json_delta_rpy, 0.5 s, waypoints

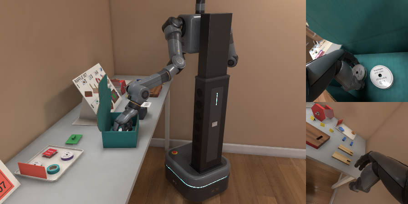R 390 -77 152, 0 1 -100, 76 64 0, 50, tips 17 14 124, 27 80 125, 6 80 124, -13 40 67. L -294 729 31, -1 1 -100, 22 -98 -1, 50, tips 16 -14 123, 27 -80 124, 6 -80 124, -14 -43 56. Base. Camera -1315 1121 622, 82 -45 -36, -49 -87 -2

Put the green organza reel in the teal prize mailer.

{"right": {"position": {"x": 0.0, "y": -0.2, "z": 0.0}, "grip": 0.53, "thumb": {"thumb_x": 0.1, "thumb_y": -0.2, "thumb_z": 0.0}, "index": {"index_x": 0.3, "index_y": 0.3, "index_z": 0.0}, "middle": {"middle_x": 0.0, "middle_y": 0.1, "middle_z": 0.0}, "ring": {"ring_x": 0.0, "ring_y": -0.7, "ring_z": 0.1}}, "left": {"position": {"x": 0.1, "y": -2.0, "z": 31.7}, "rotation": {"roll": 0.1, "pitch": 0.1, "yaw": 0.0}, "grip": 0.65, "thumb": {"thumb_x": -0.2, "thumb_y": 7.6, "thumb_z": 0.0}, "index": {"index_x": 1.1, "index_y": -7.5, "index_z": 0.1}, "middle": {"middle_x": 0.0, "middle_y": -7.5, "middle_z": 0.1}, "ring": {"ring_x": 0.0, "ring_y": 1.0, "ring_z": 2.0}}}
